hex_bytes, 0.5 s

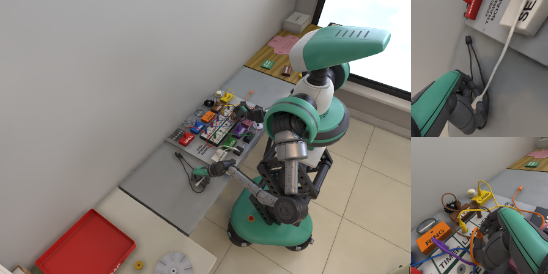R 154 1071 1121, -69 71 14, 19 -1 98, 2, tips 19 34 106, 18 58 109, 7 45 62, -10 43 55, -22 42 50. L -31 1123 691, -28 91 -31, 73 -1 -69, 1, tips 18 -35 106, 18 -58 107, 7 -43 70, -9 -40 62, -21 -39 56. Base. Camera 1942, 0 75 67, 100 0 0

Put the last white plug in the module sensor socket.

800800800800800800FFF8008008008008008008008008008008008008008008007E87FE7B9800800800FEE80384682D7F57BD82D8017FF7C27FB7FC7D97F57F17CE800800800
